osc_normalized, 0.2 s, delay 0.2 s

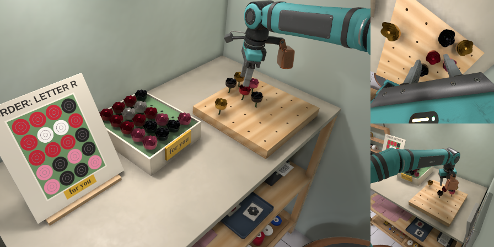R 699 -83 927, 6 8 -100, 76 -64 0, 56. Camera 71 706 1515, 60 -50 -63, -63 -77 1

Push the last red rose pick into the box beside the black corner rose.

[0.000, 0.000, 0.000, 0.000, 0.000, 0.000, -0.01]
